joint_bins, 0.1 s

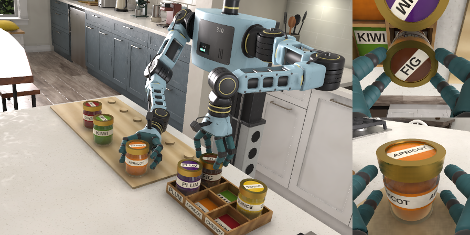R joints 43 -11 -75 52 122 21 11, 581 230 53, 76 63 -15, 64 -77 0, 79, tips 19 -47 131, 19 48 131, -19 47 131, -19 -47 131. L joints 82 78 -89 104 -93 84 -64, 441 397 98, 0 0 -100, 1 -100 0, 54, tips 18 35 131, 19 -36 131, -19 -34 131, -19 32 131. Torso joints 793. Base. Camera 1081 1021 576, -58 -72 -38, -80 59 9

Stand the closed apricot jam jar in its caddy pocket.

128 128 128 128 128 128 128 122 128 129 128 128 127 128 128 127 128 128 129 128 128 128 128 128 128 128 128 122 128 131 128 128 124 128 128 124 128 128 132 128 128 128 128 128
